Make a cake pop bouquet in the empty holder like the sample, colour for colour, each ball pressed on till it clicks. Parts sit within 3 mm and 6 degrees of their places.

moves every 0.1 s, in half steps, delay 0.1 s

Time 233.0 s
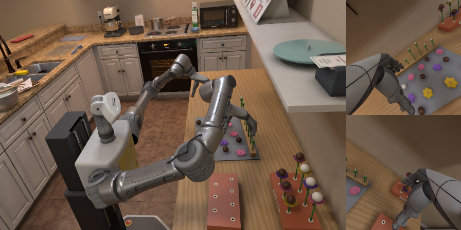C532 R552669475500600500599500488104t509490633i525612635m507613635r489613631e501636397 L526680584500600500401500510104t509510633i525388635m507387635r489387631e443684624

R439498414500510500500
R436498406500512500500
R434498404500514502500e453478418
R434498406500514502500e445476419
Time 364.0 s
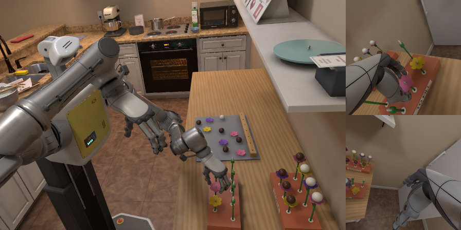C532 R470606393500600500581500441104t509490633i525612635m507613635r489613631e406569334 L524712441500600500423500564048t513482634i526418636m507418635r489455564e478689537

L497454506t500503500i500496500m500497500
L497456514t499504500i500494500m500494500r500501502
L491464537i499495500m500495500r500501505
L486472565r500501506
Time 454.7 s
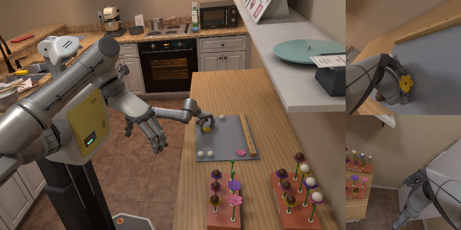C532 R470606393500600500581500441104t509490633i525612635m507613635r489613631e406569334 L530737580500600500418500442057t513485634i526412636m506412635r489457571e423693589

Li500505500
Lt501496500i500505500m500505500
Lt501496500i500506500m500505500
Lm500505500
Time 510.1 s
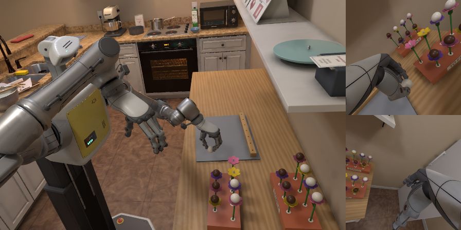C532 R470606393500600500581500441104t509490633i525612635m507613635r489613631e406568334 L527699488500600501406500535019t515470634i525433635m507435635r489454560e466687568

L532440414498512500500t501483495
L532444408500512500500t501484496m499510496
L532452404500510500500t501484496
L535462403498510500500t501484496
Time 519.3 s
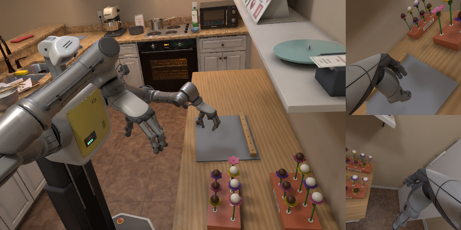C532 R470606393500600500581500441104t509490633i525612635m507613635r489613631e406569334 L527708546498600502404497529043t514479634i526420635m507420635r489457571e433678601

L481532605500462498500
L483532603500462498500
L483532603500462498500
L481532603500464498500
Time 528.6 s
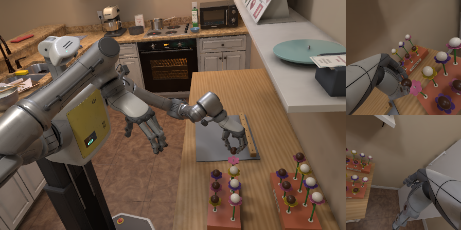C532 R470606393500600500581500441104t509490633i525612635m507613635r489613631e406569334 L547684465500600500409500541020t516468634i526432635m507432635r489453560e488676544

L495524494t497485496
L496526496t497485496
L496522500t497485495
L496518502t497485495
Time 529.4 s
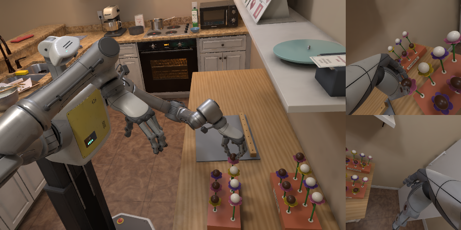C532 R470606393500600500581500441104t509490633i525612635m507613635r489613631e406569334 L547692463500600500409500541020t516468634i526432635m507432635r489453560e485679545

Lt496485495
L496500504t496485495
L493506507t496485495
L493510509t496485496
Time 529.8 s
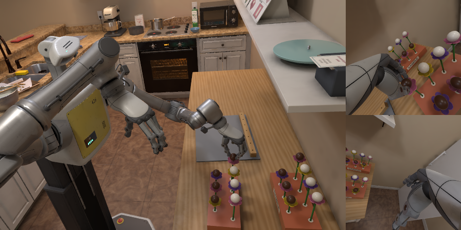C532 R470606393500600500581500441104t509490633i525612635m507613635r489613631e406569334 L546692463500600500409500541020t516468634i526432635m507432635r489453560e485679545

L493514507t496485496
L495516506t496485496
L496520504t496485495
L498528502t496484495
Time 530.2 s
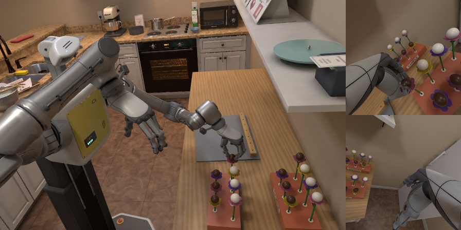C532 R469606393500600500581500441104t509490633i525612635m507613635r489613631e406569334 L545694465501600499409501541020t516468634i526432635m507432634r489453560e483681546

L500536502t496485495
L500536502t501483496i499507498
L498536504t501483496
L498530504t501488497i499504498m499504500
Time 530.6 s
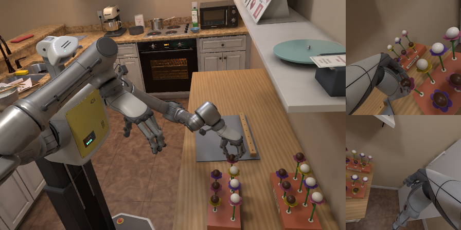C532 R469606393500600500581500441104t509490633i525612635m507613635r489613631e406569334 L546695464502600499409502541020t515468634i526433635m507432633r489453560e483681546

L497518506t500493499i499502500m500501502r500501502
L498506504t501493499r500502503
L498494504t501491498m500502501r500502503
L498484504t501490498i499504499r500501502
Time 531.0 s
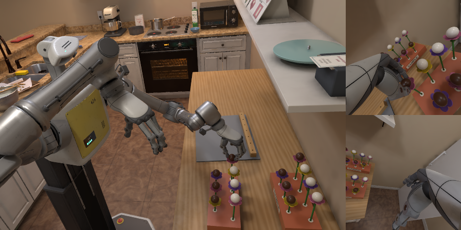C532 R470606393500600500581500441104t509490633i525612635m507613635r489613631e406569334 L546694465501600500409501541021t515469634i526431636m507432634r489455562e484681546

L496474502t501488497i499507498m500505499
L496472502t501488497m500506498
Lt501487497i499508498r500499499
Lt501485496i499509497m500507497
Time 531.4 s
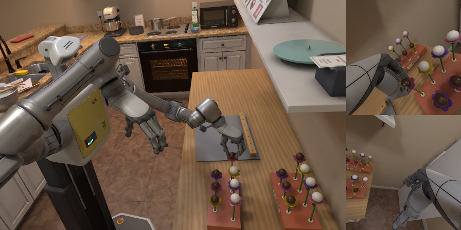C532 R470606393500600500581500441104t509490633i525612635m507613635r489613631e406569334 L546690465500600500409500541021t515468634i526431636m507432635r489455564e485679546

Lt501484495r500499498
Lt502483495m500508497
L498502498502500502500t501486496i499507498m499506498r500500498
L501508494506500503500t501489497i499505498m499505498
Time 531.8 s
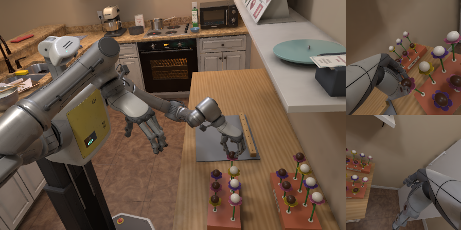C532 R470606393500600500581500441104t509490633i525612635m507613635r489613631e406569334 L546690465500600500409500541020t515468634i526432635m507432634r489454562e485679545

L503514490506500505500t501491498i499504499m500504499
L505516490506500505500t501492498
L503512492t501493498i499503499m500503499
L500504498t501494499r500500501
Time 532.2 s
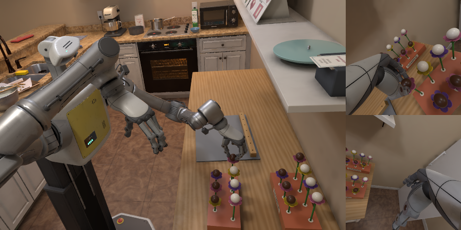C532 R470606393500600500581500441104t509490633i525612635m507613635r489613631e406569334 L547693463497600504409496541021t515469634i526431635m507432635r489454561e486678542

Lr500500502
Li499503500
Li499502500r500501502
Lt501495499m500502500
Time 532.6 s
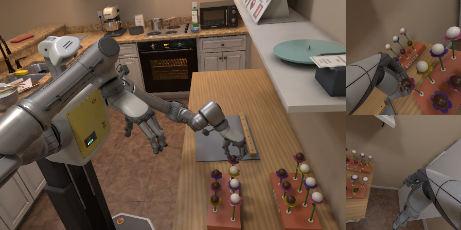C532 R470606393500600500581500441104t509490633i525612635m507613635r489613631e406569334 L547694463497600504409496541022t515470635i526431636m506432635r489455563e486678542

Lt500498500i500501500m500501500r500501500
Lt500501500i500500499m500500499r500499499
Lm500499500
Li500499500m500499500
Lt500501500i500498500m500499500
Lt500502500i500497500m500497500
Lt499506499i500494500m500493500r500501502
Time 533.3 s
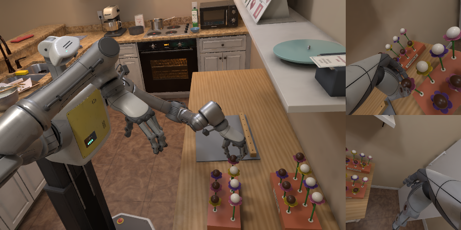C532 R470606393500600500581500441104t509490633i525612635m507613635r489613631e406569334 L547694463497600504409496541026t515472635i526429635m506430635r489454562e486678542

Lt499508499i500491500m500490500r500502505
Lt499506499r500501506
Lt500502500m500496501r500501506
hold
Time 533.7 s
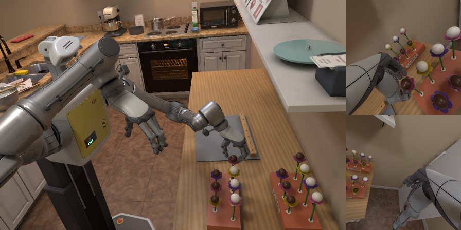C532 R470606393500600500581500441104t509490633i525612635m507613635r489613631e406569334 L547694463497600504409496541043t514479634i526420635m506420635r489456568e486678542

hold
Lr500500501
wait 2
L498480502
L496464502
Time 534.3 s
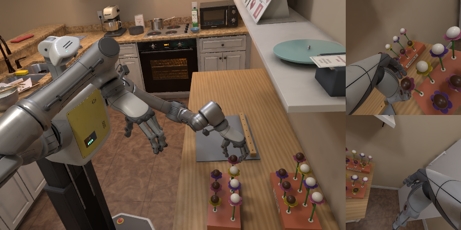C532 R470606393500600500581500441104t509490633i525612635m507613635r489613631e406569334 L547694463497600504409495541043t514479634i526420635m506420636r489456571e486678542

L488456499500506500500
L474458496498514498500
L448470493498524498500
L427486490498532500500
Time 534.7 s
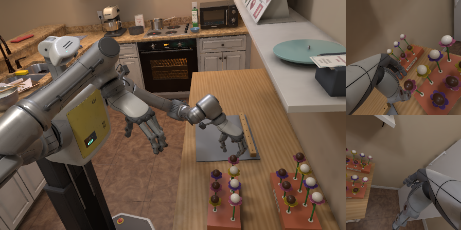C532 R470606393500600500581500441104t509490633i525612635m507613635r489613631e406569334 L541685462499600504413497550043t514479634i526420635m506420636r489456571e488676543

L425514489496536500500
L437538490496536500500
L456566496498536502500
L472580498498534502500
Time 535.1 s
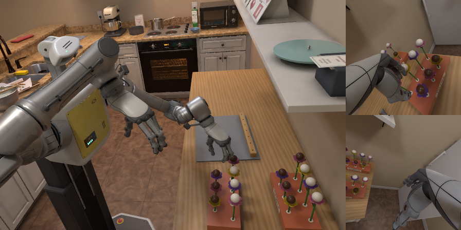C532 R469606393500600500581500441104t509490633i525612635m507613635r489613631e406569334 L529690459500600502427499569043t514479634i526420635m506420636r489456571e484680548

L486572501496528500500
L492550501496520500500
L496524502498510500500
hold
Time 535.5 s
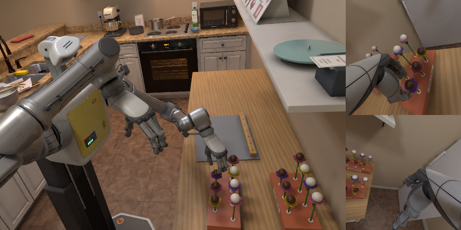C532 R470606393500600500581500441104t509490633i525612635m507613635r489613631e406569334 L526704459500600500442500581043t514479634i526420635m506420636r489456571e477685554

hold
hold
L500510502
L498520502
L496524502
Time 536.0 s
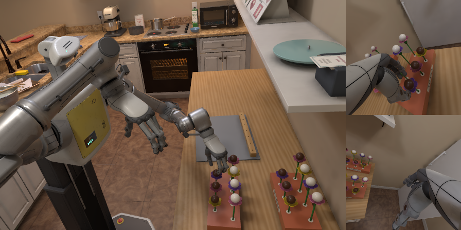C532 R470606393500600500581500441104t509490633i525612635m507613635r489613631e406569334 L526704459500600500442500581043t514479634i526420635m506420636r489456571e477685554

L496520504
L495512508
L493502509
L493498507
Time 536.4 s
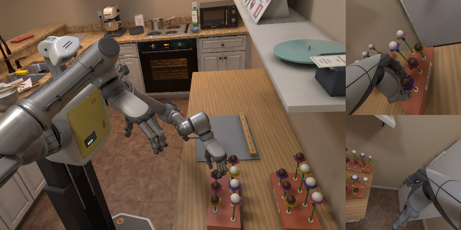C532 R470606393500600500581500441104t509490633i525612635m507613635r489613631e406569334 L526709460500600500442500581043t514479634i526420635m506420636r489456571e474687555

hold
hold
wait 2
L496498504
L494498505
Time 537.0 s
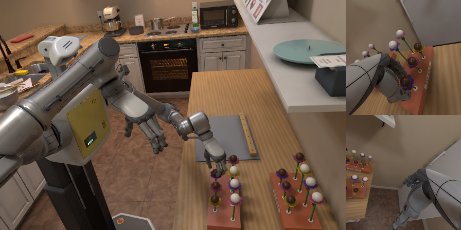C532 R470606393500600500581500441104t509490633i525612635m507613635r489613631e406569334 L525709461500600500442500581043t514479634i526420635m506420636r489456571e474687556

hold
hold
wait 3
L500498498
L502494496
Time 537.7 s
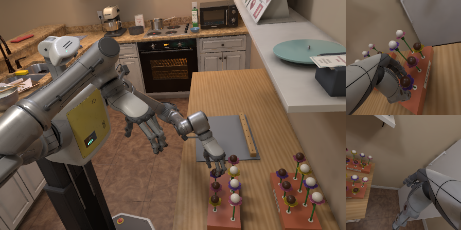C532 R470606393500600500581500441104t509490633i525612635m507613635r489613631e406569334 L525709461500600500442500581043t514479634i526420635m506420636r489456571e474687556

L502482496
L500468498
L496450496
L497440490
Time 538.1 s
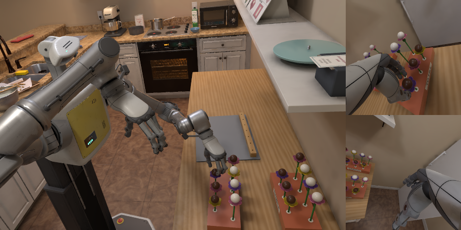C532 R470606393500600500581500441104t509490633i525612635m507613635r489613631e406569334 L525704460500600500442500581043t514479634i526420635m506420636r489456571e477684555

L494444473
L492454455
L491476441
L490498433
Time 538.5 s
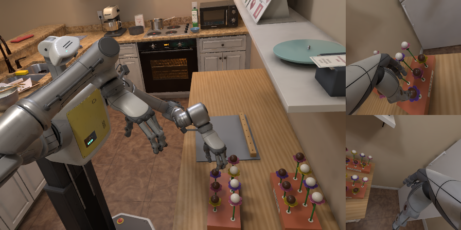C532 R470606393500600500581500441104t509490633i525612635m507613635r489613631e406569334 L524694453500600500442500581043t514479634i526420635m506420636r489456571e483681546

L491524443
L493542463
L495544484
L496536496
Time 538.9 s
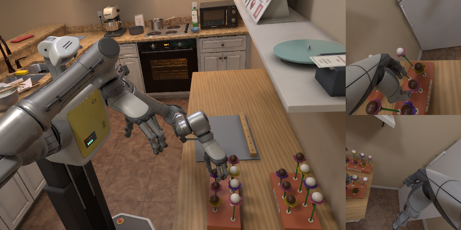C532 R470606392500600500581500441104t509490633i525612635m507613635r489613631e406569334 L523700442500600501442499581043t514479634i526420635m506420636r489456571e482684539

L498520500
hold
hold
hold
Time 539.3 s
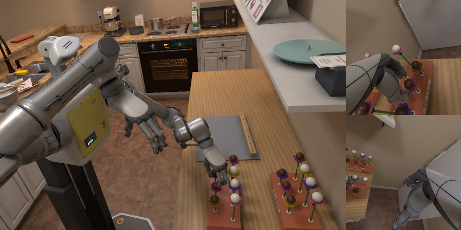C532 R470606393500600500581500441104t509490633i525612635m507613635r489613631e406569334 L523704441500600500442500581043t514479634i526420635m506420636r489456571e481686539

L498510502
L498520504
L498524504
L496520504
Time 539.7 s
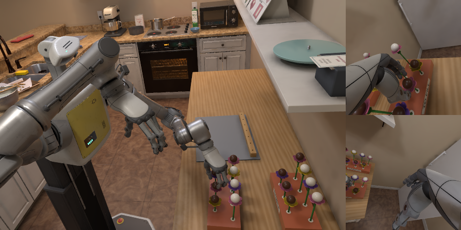C532 R470606393500600500581500441104t509490633i525612635m507613635r489613631e406569334 L523707441500600500442500581043t514479634i526420635m506420636r489456571e479687539

L493510507
L493502509
L493498507
hold
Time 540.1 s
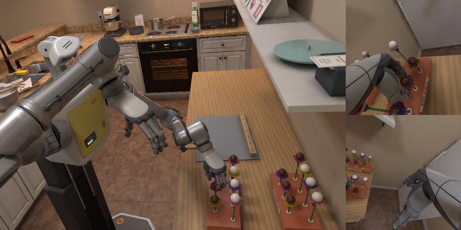C532 R470606393500600500581500441104t509490633i525612635m507613635r489613631e406569334 L522709443500600500442500581043t514479634i526420635m506420636r489456571e478688541

hold
hold
L500498502
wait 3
L495498506
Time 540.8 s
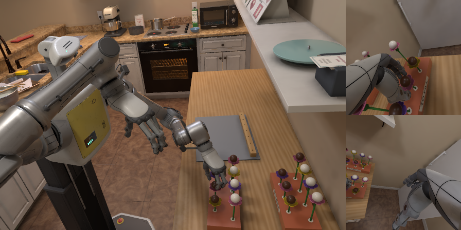C532 R470606393500600500581500441104t509490633i525612635m507613635r489613631e406569334 L522709443500600500442500581043t514479634i526420635m506420636r489456571e478688541

L495498508
hold
L498500502
hold
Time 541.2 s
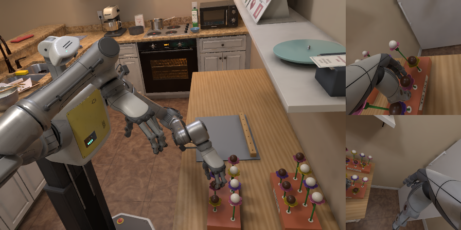C532 R470606393500600500581500441104t509490633i525612635m507613635r489613631e406569334 L522709444500600500442500581043t514479634i526420635m506420636r489456571e478688542

hold
L498498502
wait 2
L500496498
L502494496
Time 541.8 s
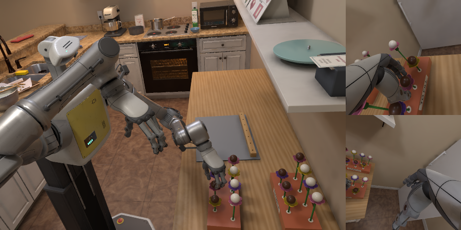C532 R470606393500600500581500441104t509490633i525612635m507613635r489613631e406569334 L522709443500600500442500581043t514479634i526420635m506420636r489456571e478688541

L502482496
L500468500
L498450498
L497440490
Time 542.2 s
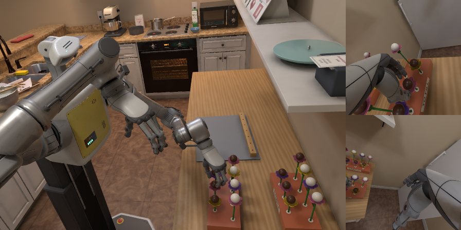C532 R470606393500600500581500441104t509490633i525612635m507613635r489613631e406569334 L522703442500600500442500581043t514479634i526420635m506420636r489456571e481686540

L494444471
L494454455
L491476439
L488498433
